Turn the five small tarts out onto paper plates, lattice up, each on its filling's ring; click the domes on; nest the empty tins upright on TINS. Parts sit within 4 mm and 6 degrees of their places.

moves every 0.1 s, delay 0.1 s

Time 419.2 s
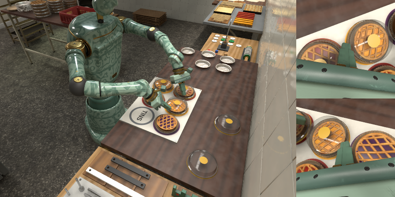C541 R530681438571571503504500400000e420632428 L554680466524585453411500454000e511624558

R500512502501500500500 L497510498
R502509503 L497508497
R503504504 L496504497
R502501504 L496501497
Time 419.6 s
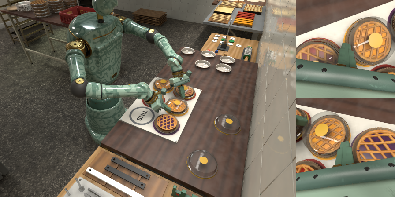C541 R531685439571571503504500400000e421634428 L552683465525585453411500454000e510626557

R502500504 L497500498
L497500498500500500500
L497500498
hold
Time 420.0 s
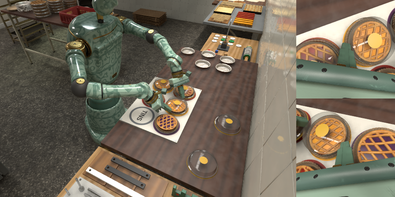C541 R531685439571571503504500400000e421634428 L552683465525585454412501453000e509626556

hold
R501498503 L497498498
R501496503 L497496498
R501493503 L497493498
R501491504 L496491499
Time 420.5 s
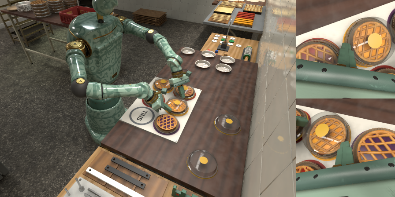C541 R531684439570571503504500400000e421633428 L552682465526585454412501453000e509625556

R501492504 L496492499
R502493504 L497495499
L497497498
hold
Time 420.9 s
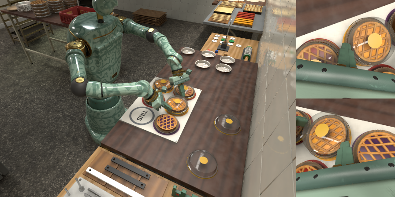C541 R531682439570571503504500400000e421633428 L552680465526585454412501453000e509624556

hold
hold
R501495503499499501500 L496498498498501502500
R501491503497499502500 L496496498497501503500
R501486504495499503500 L497494499495501504500
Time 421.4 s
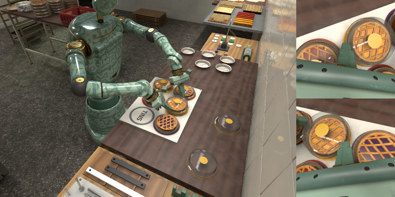C541 R531681439569572502504499400000e422631428 L552679465524585453412499453000e510624557

R501482504494499505500e508482502 L496492498493501506500
R501480504493499506500e512479504 L496491498492501507500
R501479504493499506500 L496491497491501507500
R501480504493499506500 L496492497491501507500
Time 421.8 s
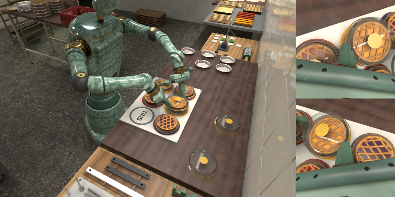C541 R531674439563577495504490401000e425623429 L552676465518582445412488453000e514624561

R501482504493500506500 L495493497492501507500
R502488504495500505500 L496495498494501506500
R502494504497499503500 L495498498495501504500
R501498503
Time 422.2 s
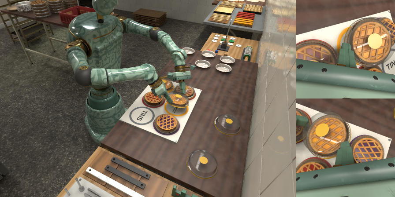C541 R531668439557581488505482402000e429618431 L552675464511578438414476455000e516626565

hold
hold
hold
R502494505 L495504496
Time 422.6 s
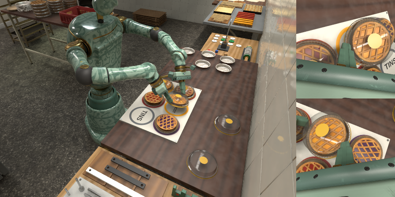C541 R531668439556582487506481402000e429618431 L552675464510577437414475455000e516626565

R503490506 L494507495
R502497504 L495500497
R499506502 L498491500
R499507501 L498490500
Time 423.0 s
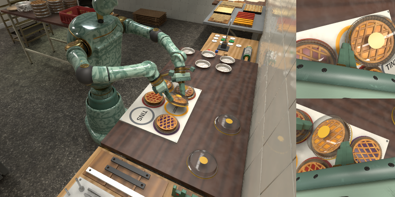C541 R531667439556582487506481402000e430618432 L552676464510577437414475455000e516626564

hold
hold
hold
R500502503502499499500 L497497498501501499500
R500504503504500497500 L497496499503501497500
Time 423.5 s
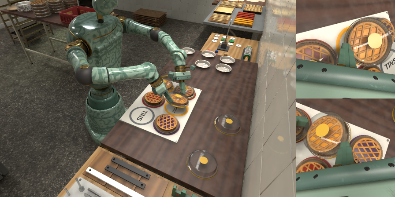C541 R531668439556582487506481402000e429618431 L552675464511577437414475455000e516626564

R500507502507500494500 L497496499506501495500
R500509502509499491500 L497495499508501493500
R500511502510499490500 L497494499509501491500
R501512503511499490500 L497495499509501491500
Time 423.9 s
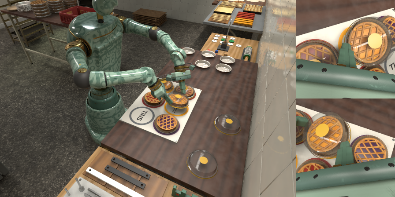C541 R531672439564577495504490401000e424625429 L552674465518582446412488453000e513622560

R502511503511499490500 L497495499510501491500
R502510503510499491500 L497496498509501492500
R501507503508500493500 L496496498507501494500
R501505503505500494500 L496496498505501496500
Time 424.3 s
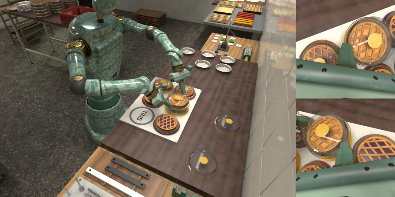C541 R531677439573568506504504400000e419632428 L552673465529586457412506453000e507620554

R502508505 L496491498
R503509506 L495489497
R502500504501499499500 L496497498
R500489502 L498507500
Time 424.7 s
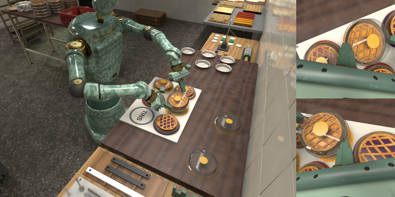C541 R531681440575566507504507400000e419634428 L552670464531586460412510453000e505619552

R500489502 L498508500
R501494503 L497503499
hold
hold
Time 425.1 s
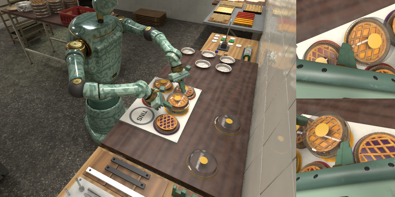C541 R531679439575566508504507400000e418634427 L552672465531586460412510453000e505620553

R503505504 L495492497
R504510505 L494487496
R502500504 L496496498
R499488502 L498508500
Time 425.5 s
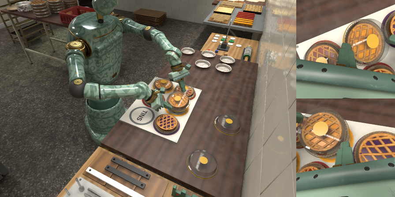C541 R532682440575566508504507400000e419635428 L552669464531586460412510453000e505619552

R500487502 L498509501
L497504499
R501497503
hold
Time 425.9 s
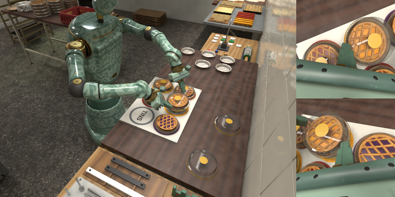C541 R531679439575566508504507400000e418634427 L553672465531586460412510453000e505620552

R501499504 L496498499
R503506505 L495491497
R504511506e506503502 L494486496
R502501504 L495496497
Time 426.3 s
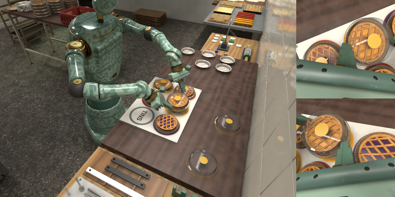C541 R531681440575566508504507400000e419635428 L552670464531586460412510453000e504619552

R500486501 L498510500
R500485501 L498511501
hold
hold
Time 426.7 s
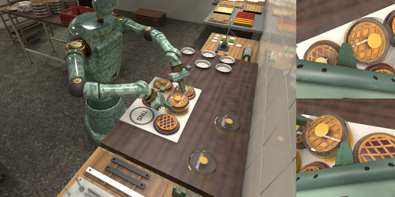C541 R531679439575566508504507400000e418633427 L552672465531586460412510453000e505620553

hold
R503508506 L495490497
R504514507 L493484495
R502502505 L495496497
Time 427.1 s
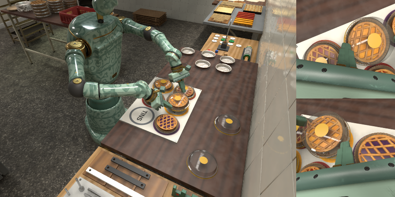C541 R531682440575566508504507400000e419635428 L552670464531586460412510453000e504618552

R499485501 L498511501
R499484501 L499512502
hold
L497501498
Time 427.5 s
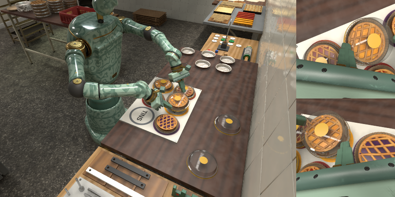C541 R531679439575566508504507400000e418633427 L552672465531586460412510453000e505620553

R501497503
L496500499
hold
hold
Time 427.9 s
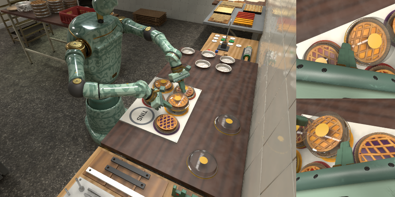C541 R531679439575566508504507400000e418633427 L552673465531586460412510453000e505620553

R504509506 L494488496
R505516507 L493481494
R502501505 L495495497
R499483500 L499513501
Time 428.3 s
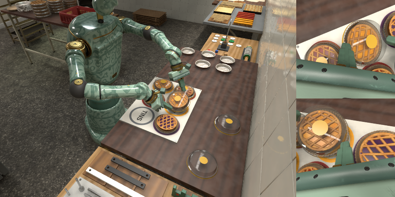C541 R532683440575566508504507400000e419635428 L552668464531586460412510453000e504618552

R499482501 L499514502
L497506500
hold
hold
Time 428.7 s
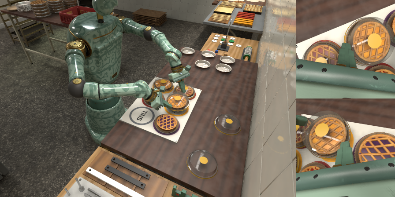C541 R531679439575566508504507400000e418633427 L552672465531586460412510453000e505620553

R502496503498499501500 L497502499497501502500
R501494503495499504500 L497504498495501505500
R501492503493499506500 L497505498492501507500
R501491503492499507500 L496505498491500508500
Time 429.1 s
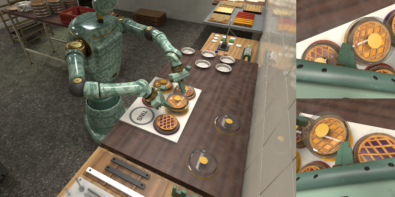C541 R531678439572569505504503400000e420631428 L552674465528586456412505453000e508621556

R501492503493499506500 L496505498491501507500
R501492504494499505500 L496505498493501506500
R503488505 L495510497496501504500
R504484505499500501500 L494512496
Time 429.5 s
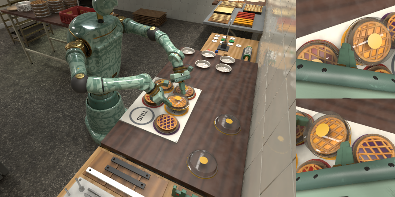C541 R531674439566576498504493400000e424626429 L552677465520583448412492453000e512624559

R501496504e503495501 L495501497
R499509502e500501500 L497488499
R499509501500499499500 L497487500
hold
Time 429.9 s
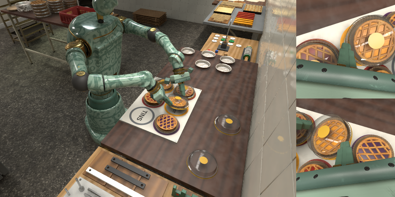C541 R531674439565576497504493400000e424626429 L552677465520583448412491453000e512623560

R501500503
L497498498
hold
hold
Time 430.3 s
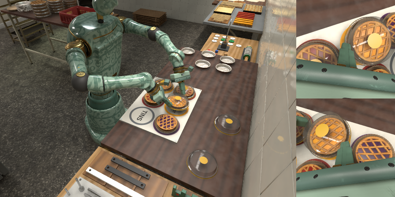C541 R531675439565576497504492400000e424626429 L552676465520583448412491453000e512623560

R502490506 L495507497
R504484507 L494513496
R502495505 L496502497
R500509501 L498487500
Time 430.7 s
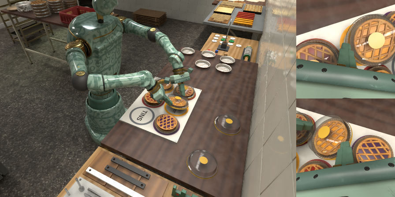C541 R531671440565576497504492400000e424624429 L552680464520583448412491453000e512625559

R499510501 L498486500
hold
R501500503
hold
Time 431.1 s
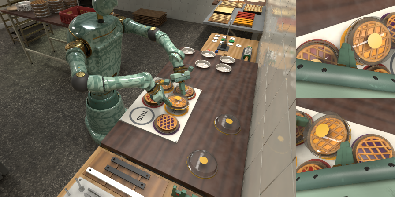C541 R531675439565576497504492400000e424626429 L552676465520583448412491453000e512623560

hold
R502489505 L495507496
R504483507 L493514495
R502495505 L495503497
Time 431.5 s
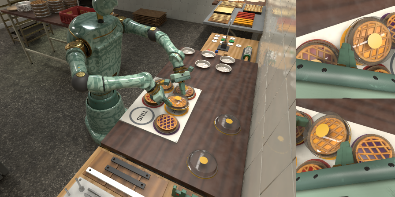C541 R531672439565576497504492400000e424624429 L552679464520583448412491453000e512625559

R499510501 L498487500
R499511501 L498485500
hold
hold
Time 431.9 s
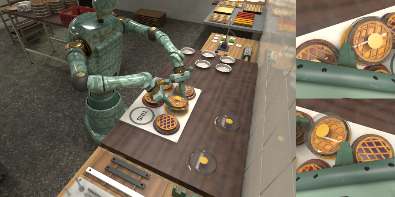C541 R531675439565576497504492400000e424626429 L552676465520583448412491453000e512623560

hold
R503489506 L495508496
R504483507 L493514495
R502494505 L495502497
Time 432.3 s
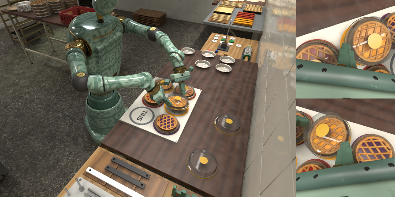C541 R531672439565576497504492400000e424625429 L552679464520583448412491453000e511625559

R499510501 L498486500
R499512501 L498485500
hold
R501499503
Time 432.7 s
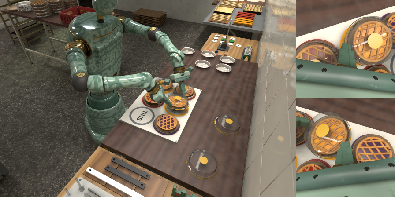C541 R531675439565576497504493400000e424626429 L552676465520583448412491453000e512623559

hold
R501496504 L496500498
R503488506 L494508496
R505483507 L493514495
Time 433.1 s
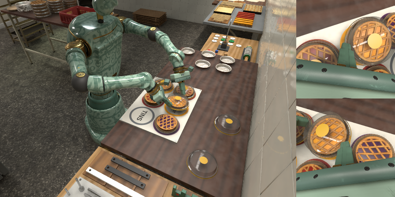C541 R531673439565576497504492400000e424626429 L552678464520583448412491453000e512624559

R502495505 L495502497
R499512501 L498486500
R498513501 L498485500
L497492499
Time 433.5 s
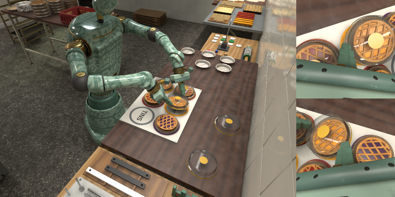C541 R531675439565576497504493400000e424626429 L552676465520583448412491453000e512623559

hold
hold
R504488505 L494509496
R505481507 L493516494
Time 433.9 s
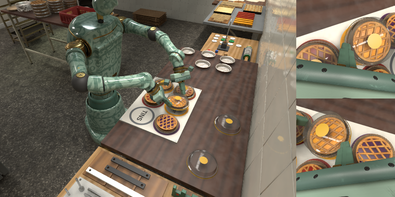C541 R531673439565576497504492400000e424626429 L552678464520583448412491453000e512624559

R502494505 L495503497
R499512501e500503500 L498485501
R499513501 L498484501
hold
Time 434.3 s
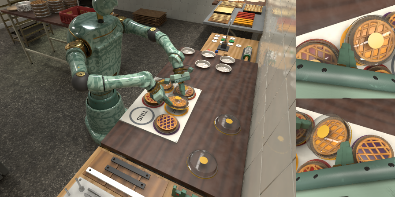C541 R531675439565576497504492400000e424626429 L552676465520583448412491453000e512623560

R500500503
L497498498
hold
R502497504 L496500498
R504488506 L494509496
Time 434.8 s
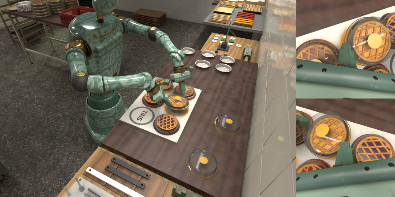C541 R531675439565576497504492400000e424626429 L552676465520583448412491453000e512623560

R505482508 L493516494
R502495505 L495502496
R498512501 L498484500
R498514500 L498483501
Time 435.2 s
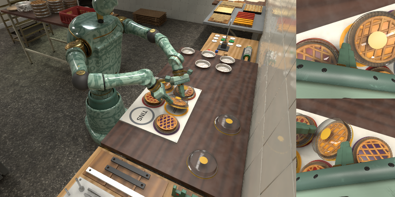C541 R531672439565576497504492400000e424625429 L552679464520583448412491453000e512624559

hold
hold
hold
R503487507 L494509495
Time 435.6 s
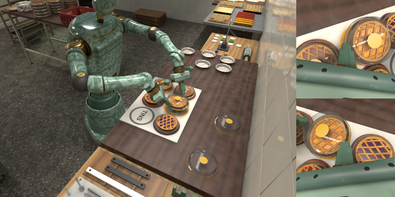C541 R531675439565576497504492400000e424626429 L552676465520583448412491453000e512623560

R505479509 L493517494
R503494506 L495503497
R499513500 L498484501
R498514500 L498483500
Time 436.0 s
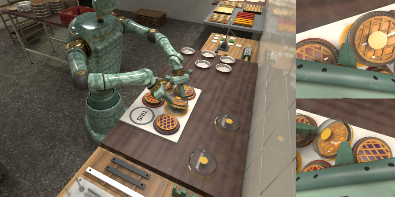C541 R531672440565576497504492400000e424625429 L552679464520583448412491453000e512624559

R500505502
hold
L497498499
hold
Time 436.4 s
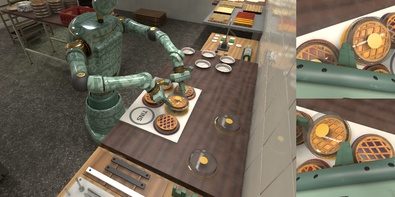C541 R531675439565576497504492400000e424626429 L552676465520583448412491453000e512623560

R501496504 L496500498
R503487506 L494510495
R505480508 L492517493
R503494505 L495502496
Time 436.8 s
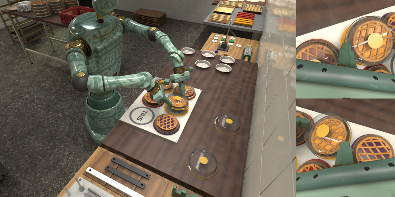C541 R531672439565576497504492400000e424624429 L552679464520583448412491453000e511626558

R499513501 L499483501
R498515501 L499482501
R499506502
hold
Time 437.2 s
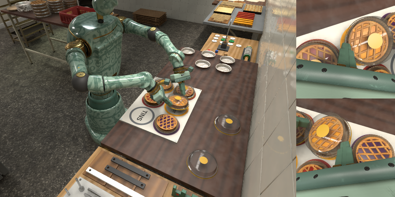C541 R531675439565576497504493400000e424626429 L552676465520583448412491453000e512623559

hold
hold
B502499500
B506496500
L497499498 B511494500
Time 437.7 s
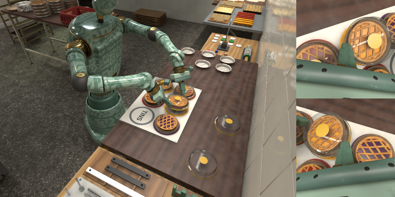C541 R531675439565576497504492400000e424626428 L552676464520583448412491453000e513623558

R502500502 B514492500
B516491500
B517490500
B517490500
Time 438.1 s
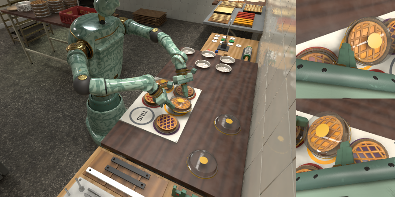C541 R535675432565576497504492400000e429626421 L557676458520583448412491453000e517623552

B515491500
B512493500
B508496500
hold
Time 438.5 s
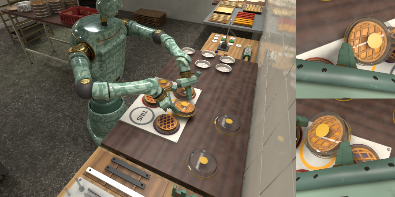C541 R539675426565576497504493400000e432626416 L560676452520583448412491453000e520623547

hold
hold
hold
hold
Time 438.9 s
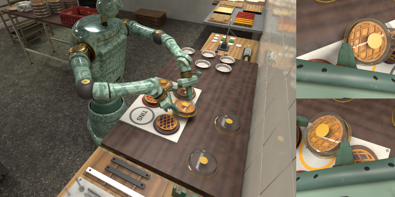C541 R539675426565576497504492400000e432626416 L560676452520583448412491453000e520623547

hold
R501499504 L496498499
R500502508502499499500 L496500503500501499500
R499506512503499498500 L495502507501501498500
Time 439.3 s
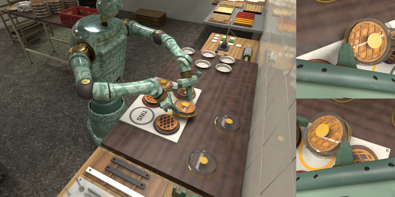C541 R539675426565576497504493400000e432627416 L560676452520583448412491453000e521623548

R497510515504499496500 L493504510503501497500
R496512517504499495500 L492505512504501497500
R497511514504499496500 L492505510503501497500
R500509511504499497500 L495504506502501498500
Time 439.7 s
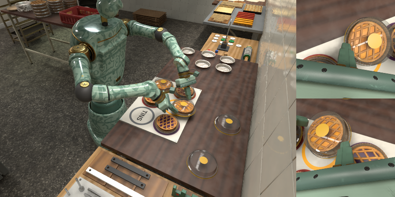C541 R537680431569573501504498400000e429631415 L559679457524584452412498453000e525620553

R501506507 L496504502
R501505504 L496504499
R501505504 L496505498500501500500
R501505504 L497506498
